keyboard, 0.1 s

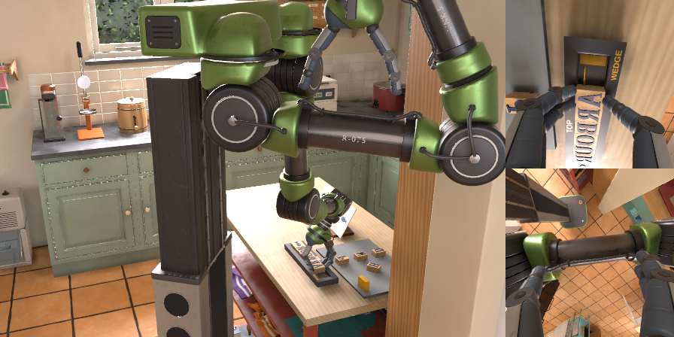R 157 157 858, 0 100 0, 96 0 -27, 126, tips 0 -75 146, 12 74 147, -12 74 147. L 215 933 1624, 1 100 1, -95 2 -32, 36, tips 0 27 145, 12 -27 146, -12 -27 146. Base. Camera 1791, 0 33 94, 100 1 0

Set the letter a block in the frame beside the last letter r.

L> x13 thumb 0 9 2 index 0 -8 2 middle 0 -9 2
